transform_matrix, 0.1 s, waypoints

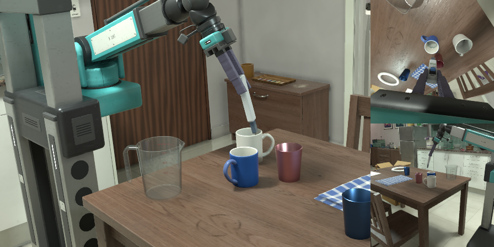R 96 -705 275, 20 -40 -89, 89 46 -1, 29. Camera -869 -1676 610, 59 75 -30, 77 -63 -8
matrix: -0.416 0.886 0.204 0.096 0.790 0.463 -0.402 -0.705 -0.450 -0.006 -0.893 0.275; gripper: 0.029

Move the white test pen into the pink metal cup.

matrix: -0.407 0.898 0.166 0.132 0.833 0.440 -0.335 -0.732 -0.374 0.002 -0.928 0.284; gripper: 0.000
